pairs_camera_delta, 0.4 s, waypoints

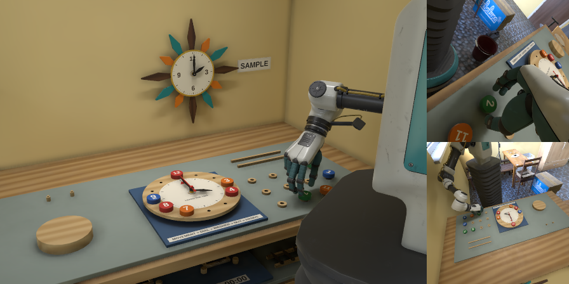R 237 114 1177, 0 93 36, -69 27 -67, 45, tips 15 17 124, 24 77 125, 6 77 125, -10 40 66, -22 39 59. Base. Camera 590, 0 -93 -37

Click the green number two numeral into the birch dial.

position x=+2 y=+17 z=+5 grip=-15 thumb thumb_x=+0 thumb_y=+4 thumb_z=+0 index index_x=+0 index_y=-4 index_z=+0 middle middle_x=+0 middle_y=-4 middle_z=+0 little little_x=+0 little_y=+0 little_z=+0 | base forward=+0 left=+0 turn_left=+0.0
